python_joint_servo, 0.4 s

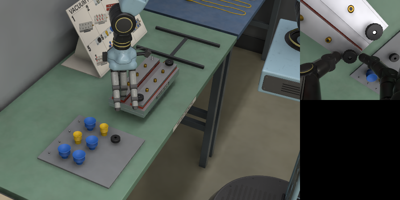R joints -12 44 8 111 -13 26 -91, 641 196 103, 0 0 -100, -53 85 0, 39, tips 0 -33 176, 30 122 159, 0 30 178, -30 124 157. Torso joints 662. Base. Camera 105 1472 1144, 25 -75 -62, -93 -35 5
arm.servo_j([-0.208, 0.765, 0.148, 1.936, -0.236, 0.455, -1.597])
arm.gripper.move(0.039)
arm.move_thumb(0.000, -0.033, 0.176)
arm.move_index(0.030, 0.122, 0.159)
arm.move_middle(0.000, 0.030, 0.178)
arm.move_ring(-0.030, 0.124, 0.157)
torso.move(0.662)
base.move(0.000, 0.000, 0.000)

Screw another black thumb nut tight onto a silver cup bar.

arm.servo_j([-0.075, 0.788, 0.315, 1.938, -0.481, 0.488, -2.062])
arm.move_index(0.030, 0.125, 0.156)
